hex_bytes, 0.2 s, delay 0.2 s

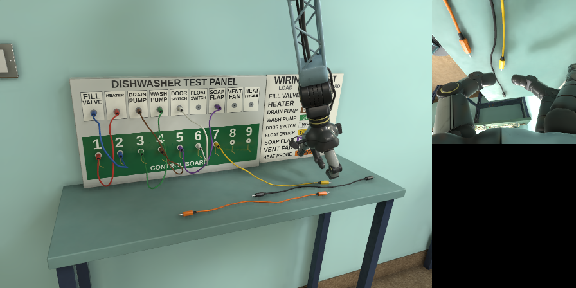R 370 402 887, 31 94 14, -16 -9 98, 28, tips 0 -27 158, 30 124 157, 0 25 160, -30 125 157. Camera 450, 1 34 94, 100 -3 0

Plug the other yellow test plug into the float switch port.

8657F789085A71481FB56800800800800800800800800800800800800
